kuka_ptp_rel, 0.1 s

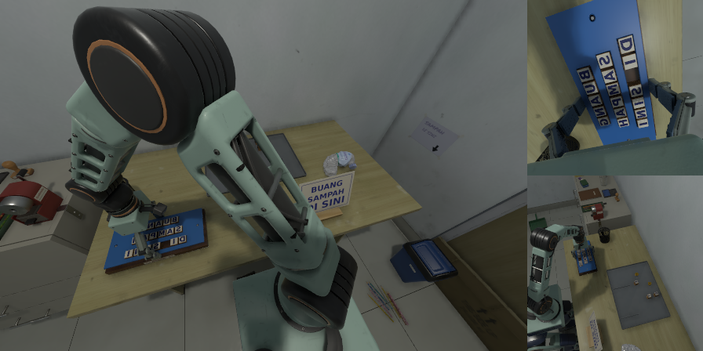R joints -42 30 14 106 -10 45 152, 310 381 39, 0 -1 -100, -100 0 0, 127. Torso joints 221. Base. Camera -5 113 604, 63 -18 -76, -28 -96 0

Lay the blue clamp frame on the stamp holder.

PTP_REL {A1 0.01, A2 0.03, A3 -0.05, A4 0.31, A5 -0.04, A6 -0.36, A7 0.01}
GRIP(117.7)
